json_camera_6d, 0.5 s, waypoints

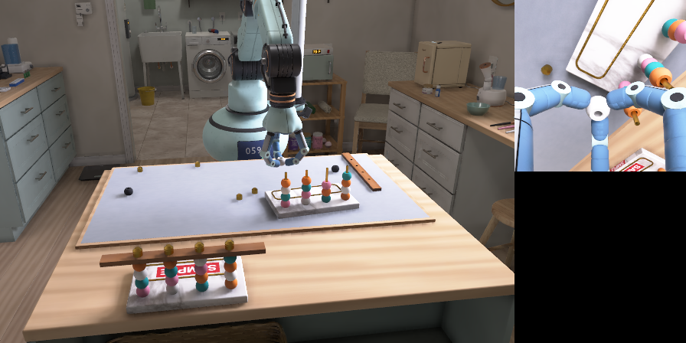R 60 -17 1091, 1 93 38, 24 37 -90, 19, tips 0 -19 132, 14 7 132, -15 8 132. Base. Camera 516, -1 -92 -38
{"arm": {"position": [0.060, -0.017, 1.091], "rotation": [0.971, -0.100, 0.217, 0.239, 0.365, -0.900], "gripper": 0.019, "thumb": [0.000, -0.019, 0.132], "index": [0.014, 0.007, 0.132], "middle": [-0.015, 0.008, 0.132]}, "base": [0.000, 0.000, 0.000]}

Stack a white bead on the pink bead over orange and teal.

{"arm": {"position": [0.167, -0.029, 1.053], "rotation": [0.971, -0.104, 0.216, 0.239, 0.363, -0.901], "gripper": 0.004, "thumb": [0.000, -0.018, 0.131], "index": [0.011, 0.006, 0.130], "middle": [-0.012, 0.007, 0.131]}, "base": [0.000, 0.000, 0.000]}
